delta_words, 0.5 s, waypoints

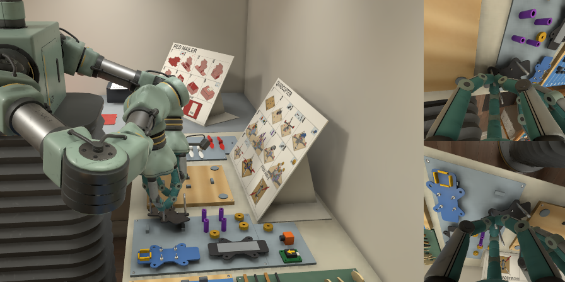R -106 500 866, 10 99 4, 15 -6 99, 0, tips 0 -5 146, 6 4 146, -9 5 146. L -92 511 953, 2 93 -36, 76 -24 -60, 0, tips 0 7 146, 7 -4 147, -7 -4 146. Base. Camera 572, 1 37 93, 100 -2 0

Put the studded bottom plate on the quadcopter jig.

R right 45 up 14 away 105 tipaway 3 ccw 32 tipleft 6t500508495i487495492m513494492 L left 4 up 19 away 98 tipaway 3 ccw 32 tipleft 6t500491495i487507492m512507492 B500500500
